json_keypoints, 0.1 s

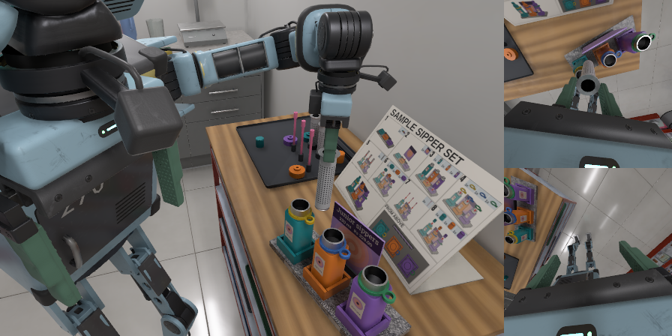R 395 -174 458, 0 0 -100, 0 -100 0, 110. L 458 244 329, 1 -2 -100, 29 -96 3, 42. Base. Camera 587 -290 658, -40 71 -57, 88 48 -2
{"right": {"points": [395.0, -174.2, 578.4, 395.2, -109.1, 458.4, 395.2, -239.1, 458.4]}, "left": {"points": [456.6, 247.2, 448.6, 467.3, 214.7, 329.6, 449.3, 273.7, 327.8]}, "base": [0.0, 0.0, 0.000]}

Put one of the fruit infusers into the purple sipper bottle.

{"right": {"points": [395.1, -174.2, 578.0, 395.3, -109.2, 458.0, 395.3, -239.2, 457.9]}, "left": {"points": [492.4, 204.1, 452.5, 506.8, 180.5, 332.9, 479.6, 224.5, 332.1]}, "base": [-0.1, 0.1, 0.000]}
